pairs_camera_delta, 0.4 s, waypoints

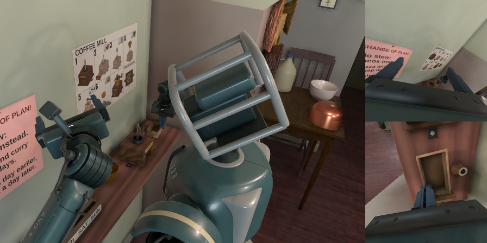R -99 22 1522, -11 84 54, -96 -24 17, 3. L -247 -22 672, -45 -46 77, 87 -40 27, 110. Base. Camera 901, 10 -84 -53

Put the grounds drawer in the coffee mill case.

R: position x=+65 y=+39 z=-48 rotation rx=-3.6 ry=+26.6 rz=+17.5 grip=-3 | L: position x=+0 y=+0 z=+0 | base forward=+0 left=+0 turn_left=+0.0
